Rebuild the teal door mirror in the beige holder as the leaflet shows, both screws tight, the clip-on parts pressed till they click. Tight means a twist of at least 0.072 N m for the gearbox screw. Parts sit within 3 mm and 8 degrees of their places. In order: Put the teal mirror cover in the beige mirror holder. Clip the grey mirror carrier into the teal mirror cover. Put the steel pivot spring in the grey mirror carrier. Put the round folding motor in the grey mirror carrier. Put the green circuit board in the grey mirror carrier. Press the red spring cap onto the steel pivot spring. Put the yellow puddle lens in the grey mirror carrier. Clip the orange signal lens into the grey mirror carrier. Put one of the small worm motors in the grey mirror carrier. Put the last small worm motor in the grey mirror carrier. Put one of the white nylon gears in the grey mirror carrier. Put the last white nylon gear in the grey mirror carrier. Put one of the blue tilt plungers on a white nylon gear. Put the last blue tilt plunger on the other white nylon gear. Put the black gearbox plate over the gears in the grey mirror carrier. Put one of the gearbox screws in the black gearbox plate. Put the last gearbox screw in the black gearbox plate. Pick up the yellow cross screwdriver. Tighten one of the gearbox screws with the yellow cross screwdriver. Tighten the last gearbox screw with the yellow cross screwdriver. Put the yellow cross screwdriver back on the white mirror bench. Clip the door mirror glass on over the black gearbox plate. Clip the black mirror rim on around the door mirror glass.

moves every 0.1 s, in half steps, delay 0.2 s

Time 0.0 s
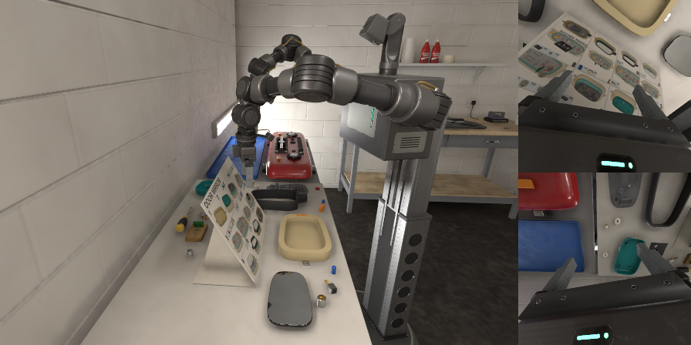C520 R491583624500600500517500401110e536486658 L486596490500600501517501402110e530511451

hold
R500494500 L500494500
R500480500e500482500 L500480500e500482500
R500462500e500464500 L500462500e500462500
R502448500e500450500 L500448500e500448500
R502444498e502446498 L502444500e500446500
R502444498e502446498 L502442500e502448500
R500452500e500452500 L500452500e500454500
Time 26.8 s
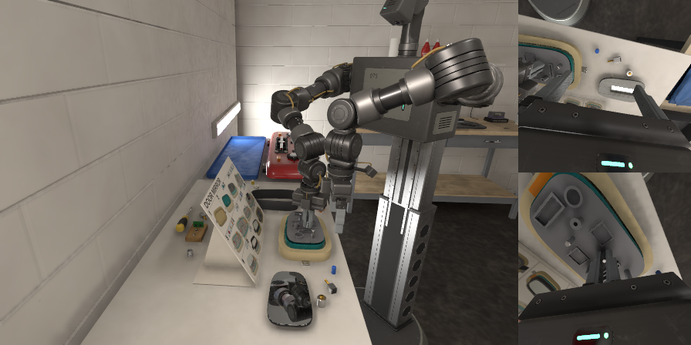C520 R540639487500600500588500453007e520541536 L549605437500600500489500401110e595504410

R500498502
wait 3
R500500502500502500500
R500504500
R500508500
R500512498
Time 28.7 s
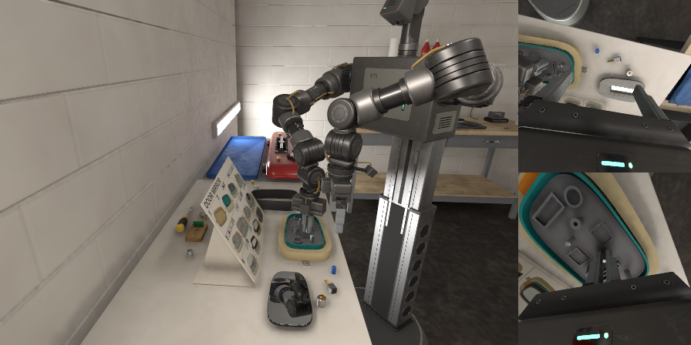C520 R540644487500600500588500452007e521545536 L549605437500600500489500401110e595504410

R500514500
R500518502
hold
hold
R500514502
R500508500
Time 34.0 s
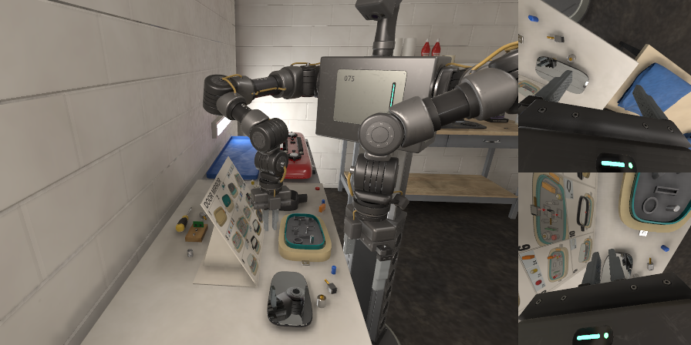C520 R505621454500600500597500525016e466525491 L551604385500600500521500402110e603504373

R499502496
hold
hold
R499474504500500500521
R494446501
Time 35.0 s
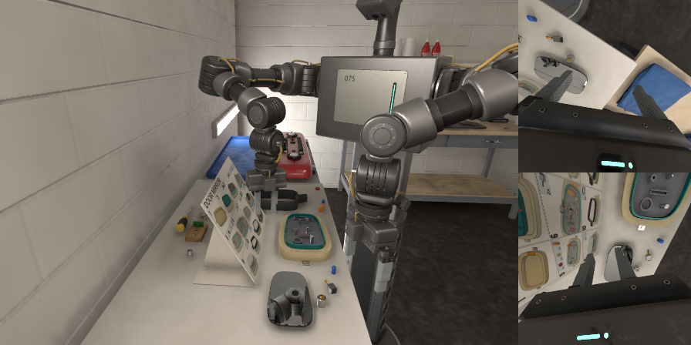C520 R500603453500600500597500523037e464511493 L552605384500600500521500402110e603504373

R381422527500518500500e476432583
R373440527502518500500e477456579
R369450526502518500500
R364464530500520500500
R366480530500520500500
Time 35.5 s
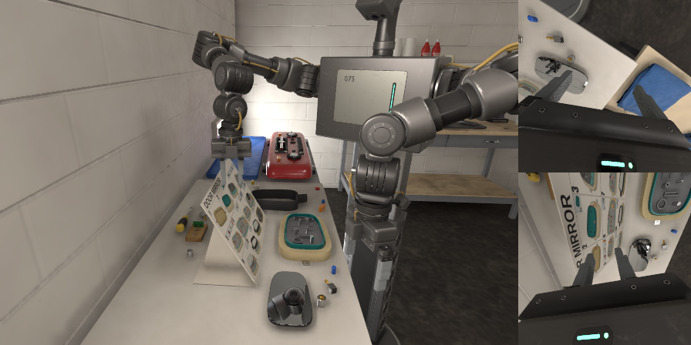C520 R473584460500600500599500510037e458493512 L551605384500600500521500402110e603505373

R381514529500518500500
R398550522500514502500
R426594515500510502500
R450622507500508502500
R471640505
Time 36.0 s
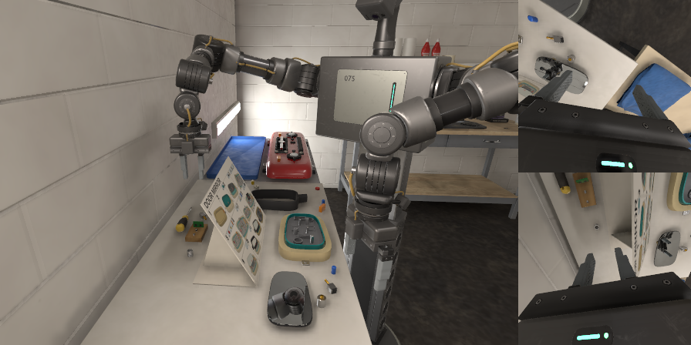C520 R445586466500600499600499496037e453495523 L551604385500600500521500402110e603504373

R485648503
R496648501e501592474
R500648500500500502500e508592467
R502646498e515592464
R505638497
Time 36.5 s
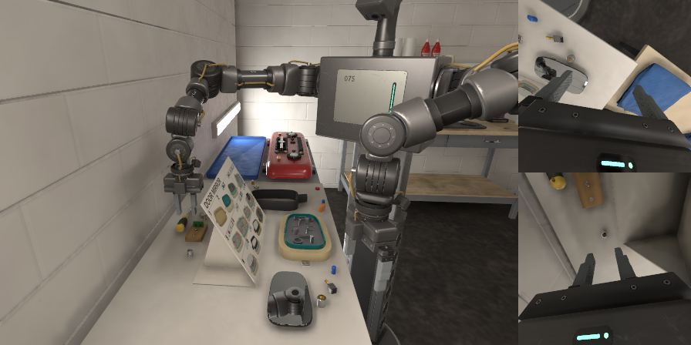C520 R439619467500600500600500493037e451515519 L551605384500600500521500402110e603504373

R505612497
R505580497
R505542497
R504518501
hold
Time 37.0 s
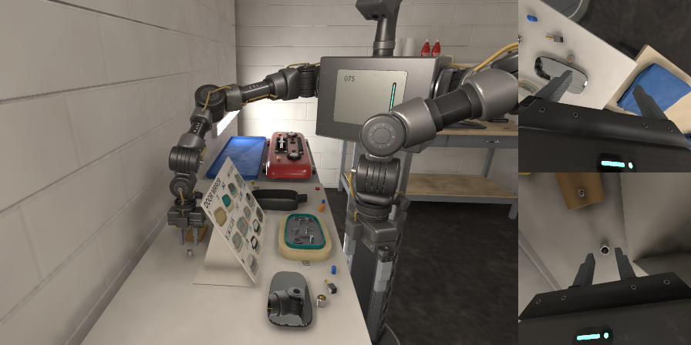C520 R439645467500600500600500493037e456535512 L551605384500600500521500402110e603504373

hold
hold
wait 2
R500500498
hold
hold
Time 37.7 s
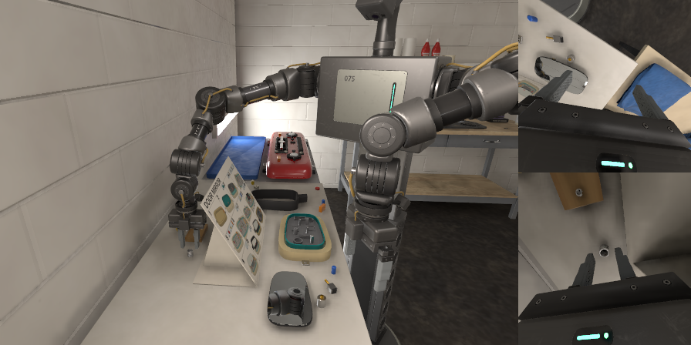C520 R439646467500600500600500493037e456536512 L551605384500600500521500402110e603504373

hold
R500510498
R498518498
R498528498
R498526498
R502520500
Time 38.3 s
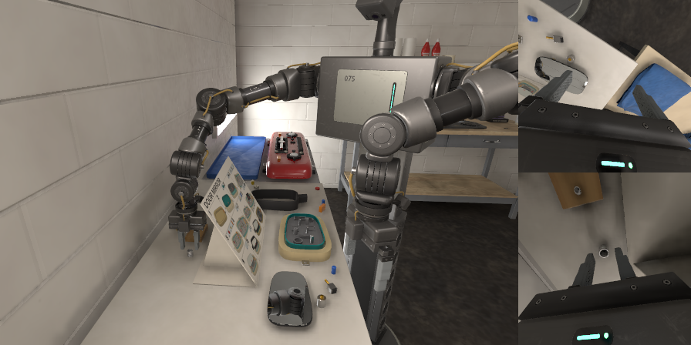C520 R439648466500600500600500493037e457538511 L552605384500600500521500402110e603504373

R500510500500502500500
hold
hold
hold
R500498500500500500463
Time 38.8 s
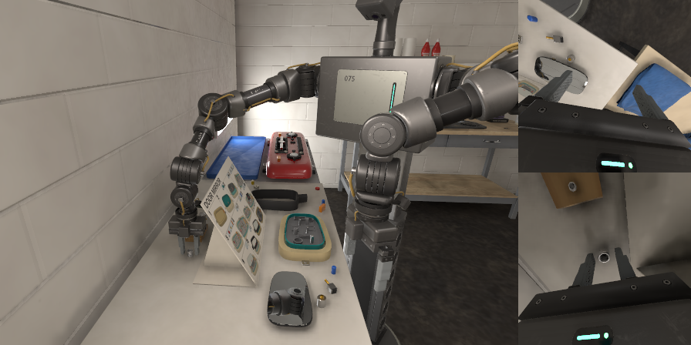C520 R439652466500600500600500492037e458541509 L551605384500600500521500402110e603504373

hold
R500500500
hold
hold
hold
hold
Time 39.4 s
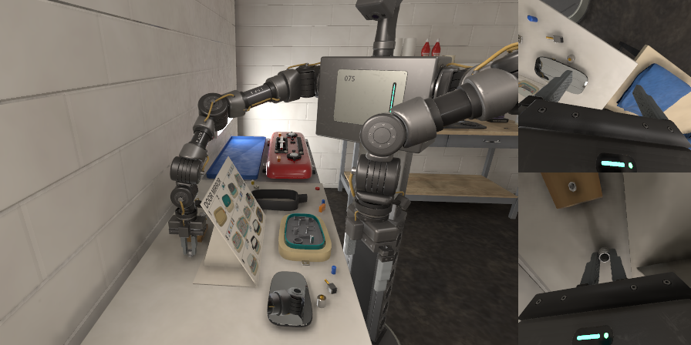C520 R439652466500600500600500492019e458541509 L552605384500600500521500402110e603504373

hold
R500476500
R500448500
R498406500e475426524
R502380502e473410525
R500362502e476402530
R502356500e482400529
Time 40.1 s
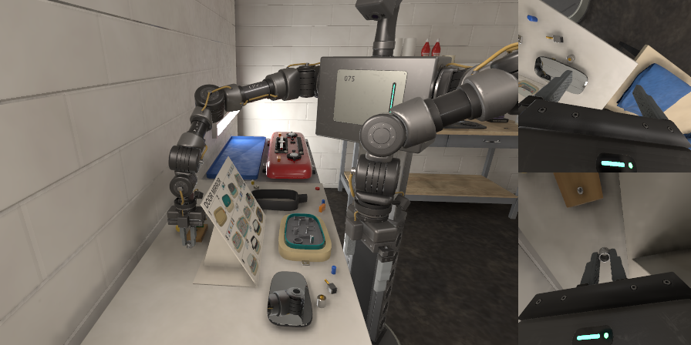C520 R439640466500600500600500492019e456535512 L551605384500600500521500402110e603504373

R502356500500498498500
R504352499
R510354500502494498500
R522358502502490498500
R542364502502482500500e512408521
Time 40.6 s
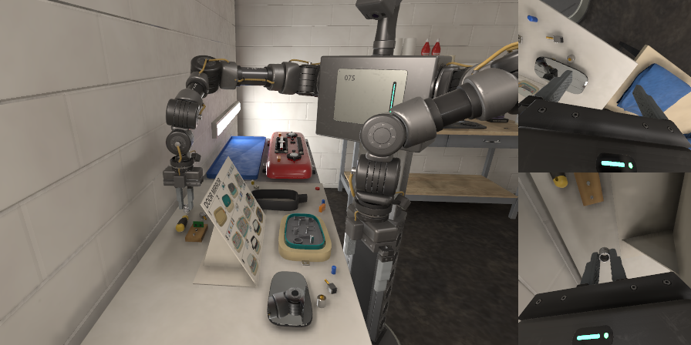C520 R439606466500600499600500493019e451511520 L551605384500600500521500402110e603504373

R564380504500474500500
R593414505502460500500
R617452507502450498500
R631496508502442498500
R633528506500442498500
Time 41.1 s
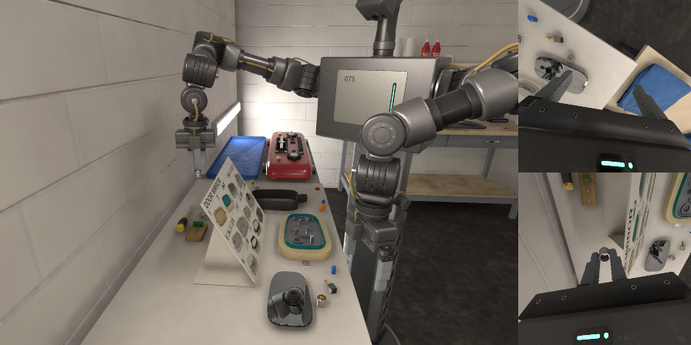C520 R453579467499600499599501515019e454492525 L552605384500600500521500402110e603505373

R633552506500442498500e508514455
R631562506500444498500
R631570508502444498500
R627572507500446498500
R625574507500446498500
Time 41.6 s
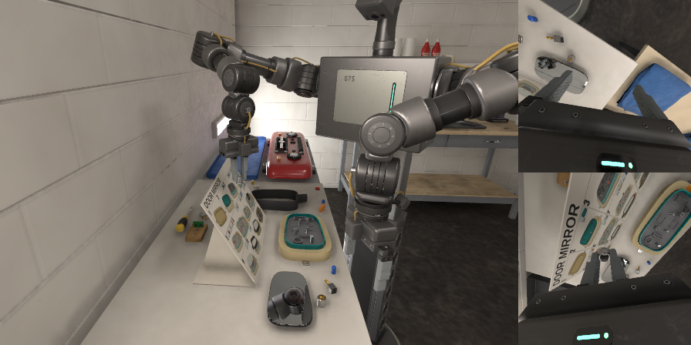C520 R484588469499600500581501558019e456492518 L551605384500600500521500402110e603504373

R623576507500446498500
R623576507500446500500
R621578506500448500500
R619580506500448500500e577578392
R617584507500450498500e583586404
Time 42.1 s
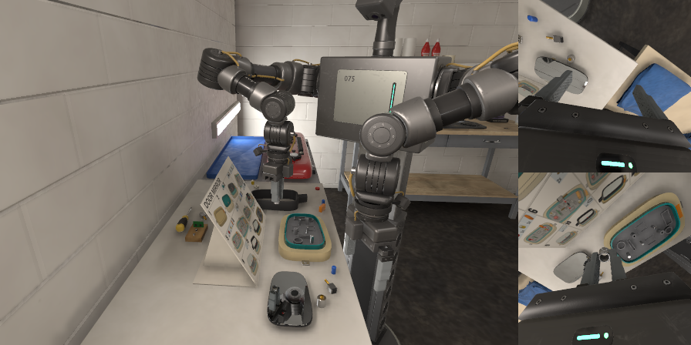C520 R514606470500600500548500588019e464506495 L551605384500600500521500402110e603504373

R606590508498454498500e586594420
R592596507498460500500
R562578503498472500500
R536564503500484500500
R512536502
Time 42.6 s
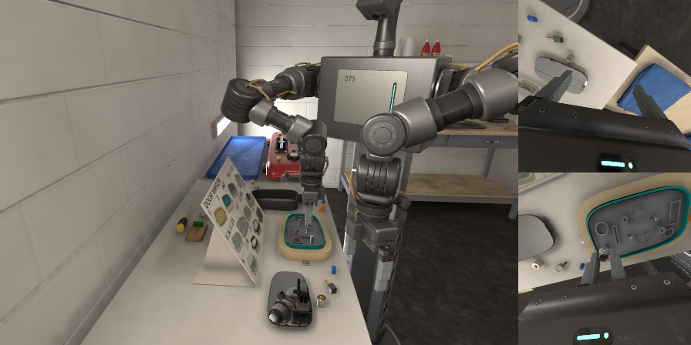C520 R539627471500600500512500599019e483527473 L552604384500600500521500402110e603504373

hold
hold
hold
hold
R500500500
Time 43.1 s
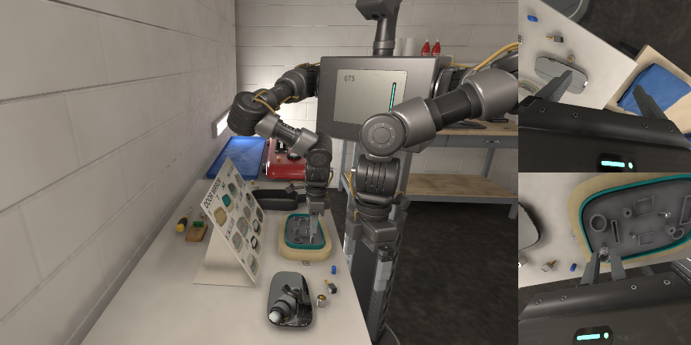C520 R542634472500600500508500600019e488536471 L551605384500600500521500402110e603504373

R498504500
R498508500
R498512500
R500512500
R502514500
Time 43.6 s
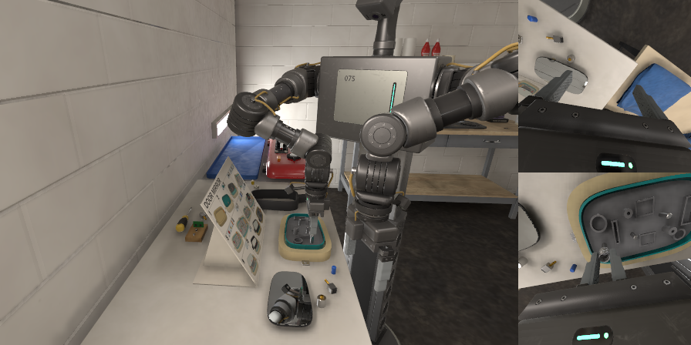C520 R542635472500600500508500600019e488537471 L552605384500600500521500402110e603504373

R502512500
R500514500
R500512500
R500512502
R500512502
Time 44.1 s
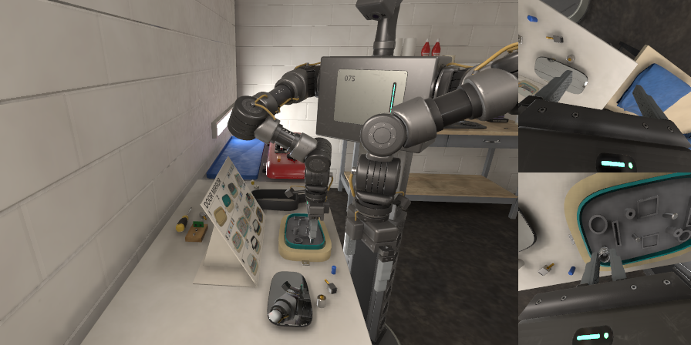C520 R542638472500600500508500600019e488539472 L552605384500600500521500402110e603504373

R500512500
R500512500
R500512500
R500514500
R500512500
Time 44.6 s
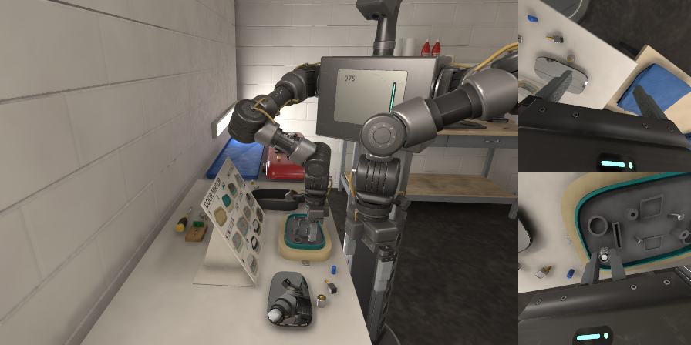C520 R542641472500600500508500600019e488542473 L552605384500600500521500402110e603504373

hold
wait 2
R500500500500500500510
R500500500500500500509
hold
hold
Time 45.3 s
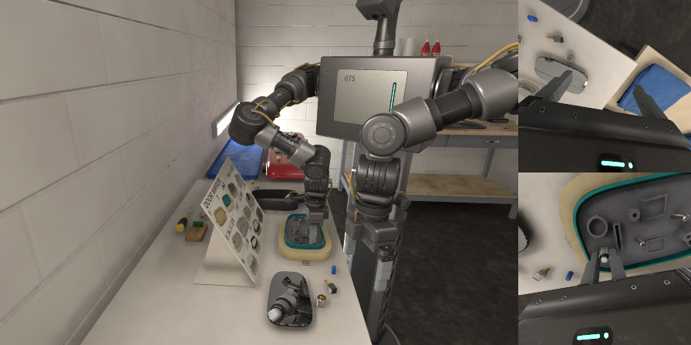C520 R542643472500600500508500600019e488544473 L552605384500600500521500402110e603504373

R498490502 L497506506500498500460
R495468503500502500500 L490522521500496500460
R485438505500506500500e485444495 L482544541500490500460
R467408512500514500500e467414504 L472568564500486500460
R444390518500524500500e447392523 L463586581500482500460
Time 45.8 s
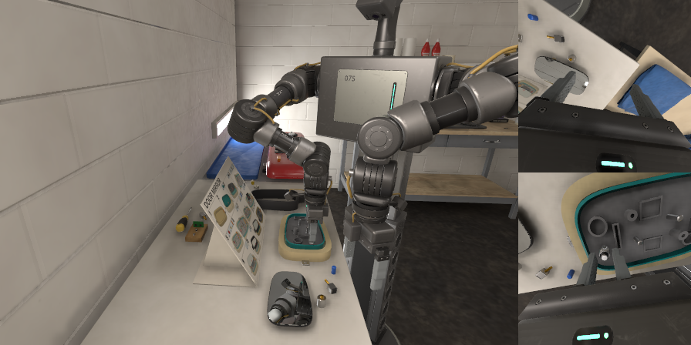C520 R541639472500600500508500600028e487542473 L550607387500600500523500403092e602506374

R424388527500534500500e426390549 L457596588500480500467
R406396533500540500529 L457600590500480500500
R395406538500546500500 L460600582498480502500
R389410538500550500500 L467596569498484502500
R387418540502552498500e419408642 L480578543500490502500
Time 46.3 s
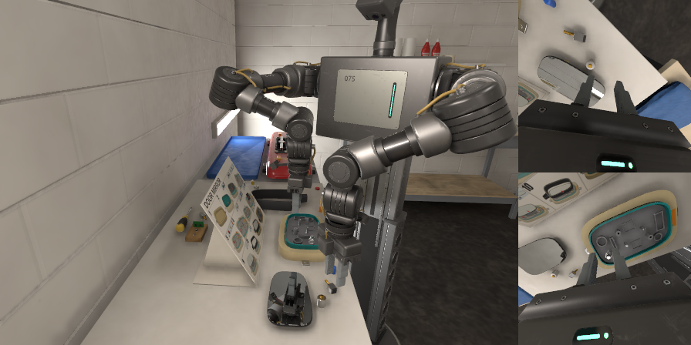C520 R525614477500600499532501595035e474519481 L542629405501600500538500407037e587522381

R385422540502552498500 L492556519e495560517
R383424539502552500500 L499530506
R382426541500552500500
R382430541500552500500
R378436542500554500500
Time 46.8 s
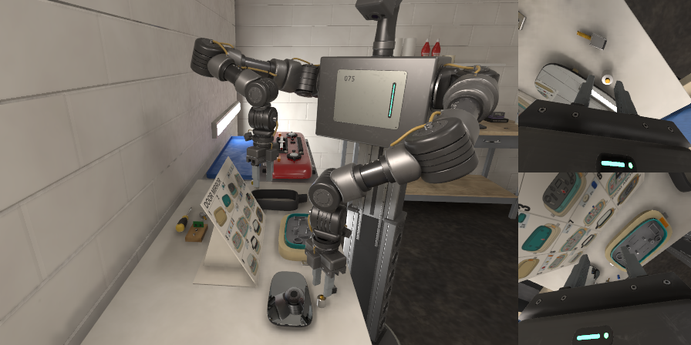C520 R497595486500600500569500573057e455498515 L538643413500600500543500410037e581539388

R374440544502556500500
R372448543502558500500e503484615
R368456543502558502500
R370474541502556502500
R374504542502556502500
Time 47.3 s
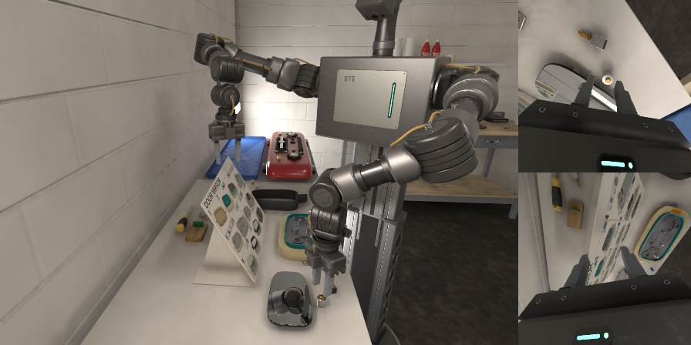C520 R467580497501600500594499534057e451491550 L538643413500600500543500410037e581539388

R387542538502550502500
R415586529502538502500e490544510
R444618518502524502500e487552494
R470638509500512502500e484574485
R487646502500504502500e484588477
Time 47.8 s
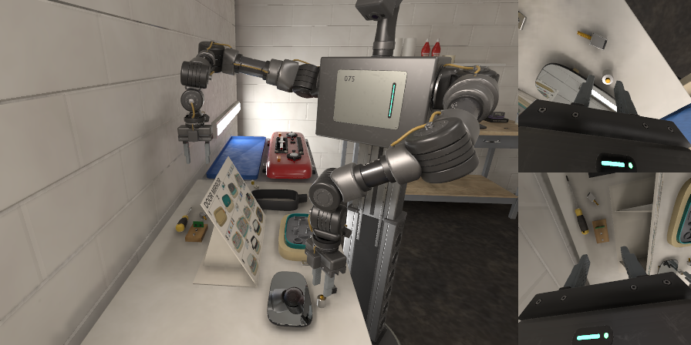C520 R442588506501600500600499495057e451497562 L538643413500600500543500410037e581539388

R498648500e488598477
R500646498
R502646498
R503630496
R505602497500500502500
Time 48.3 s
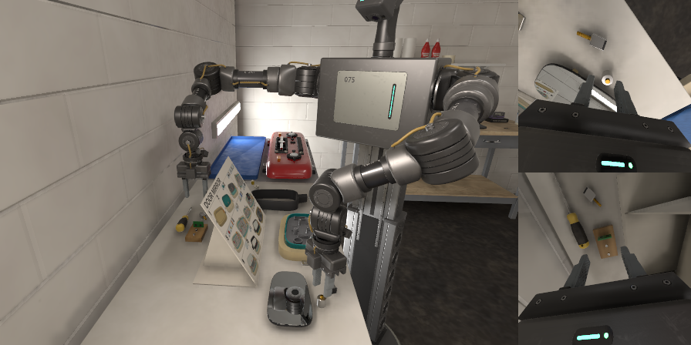C520 R439622506501600500600499491057e448517557 L538643413500600500543500410037e581539388

R505570497
R503534496
hold
hold
hold
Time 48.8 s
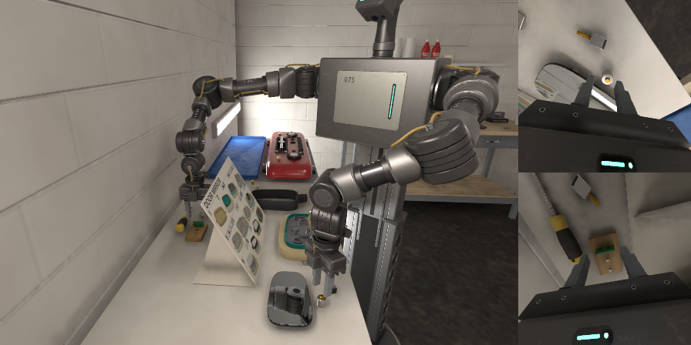C520 R439641506500600500600500491057e448530551 L538643413500600500543500410037e581539388

hold
L501504492
L502510488
L502520488
L501528494
L500532498
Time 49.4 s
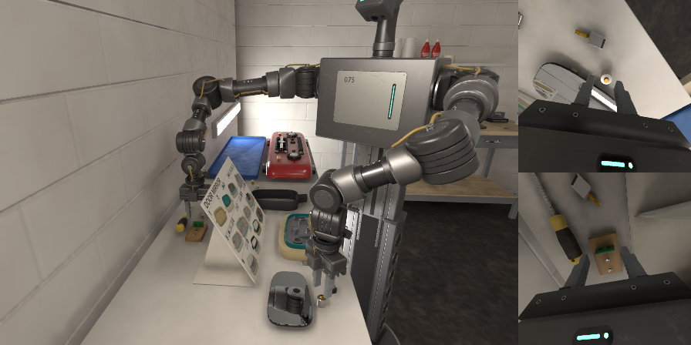C520 R439641506500600500600500491057e448530551 L538644412500600500543500410037e582540387

L500530500
L500520500
L500510500
hold
hold
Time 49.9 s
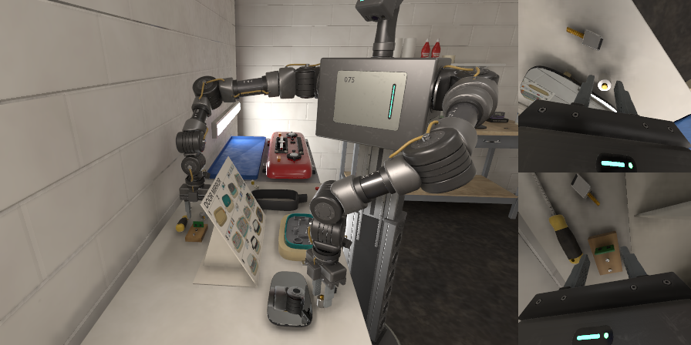C520 R439641506500600500600500491057e448530551 L538651411500600500543500410037e582545389

L502500500500498500463
hold
hold
L500500500
hold
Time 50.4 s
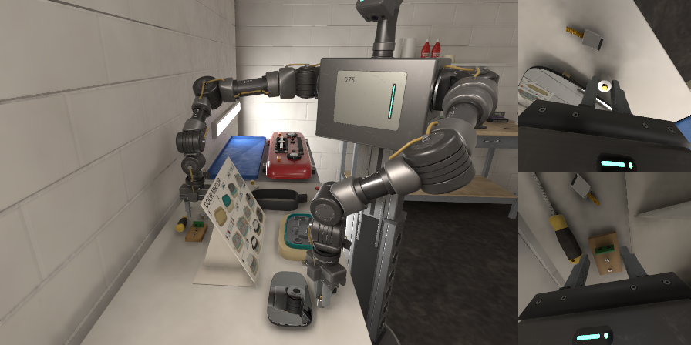C520 R439641506500600500600500491057e448530551 L538651411500600500544500410023e582545389

hold
L499478506500502500500
L497458516500506500500
L494440544500516500500e479458506
L492440576500526498500e461454521
L487448605498534498500
L484466621500538498500
